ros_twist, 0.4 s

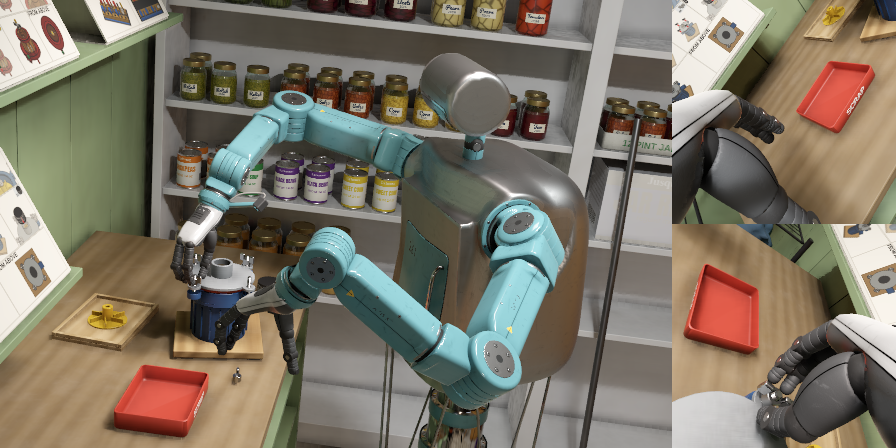R 547 -148 1028, 0 0 -100, 81 59 0, 22, tips 15 28 124, 24 65 125, 7 65 125. L 528 291 1090, 0 0 -100, -71 71 0, 96, tips 15 12 123, 21 -106 124, 4 -106 125. Base. Camera 861 1459 1760, -33 -88 -35, -94 31 9

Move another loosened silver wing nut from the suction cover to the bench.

right_twist: {linear: {x: 0.000, y: -0.001, z: -0.002}, angular: {x: 0.00, y: 0.00, z: 0.00}}
right_gripper: {position: 0.010}
right_thumb: {thumb_x: 0.001, thumb_y: 0.013, thumb_z: 0.000}
right_index: {index_x: 0.000, index_y: -0.016, index_z: 0.000}
right_middle: {middle_x: 0.000, middle_y: -0.015, middle_z: 0.000}
left_twist: {linear: {x: 0.000, y: 0.000, z: 0.000}, angular: {x: 0.00, y: 0.00, z: 0.00}}
left_gripper: {position: 0.096}
left_thumb: {thumb_x: 0.000, thumb_y: 0.000, thumb_z: 0.000}
left_index: {index_x: 0.000, index_y: 0.000, index_z: 0.000}
left_middle: {middle_x: 0.000, middle_y: 0.000, middle_z: 0.000}
cmd_vel: {linear: {x: 0.000, y: 0.000}, angular: {z: 0.000}}
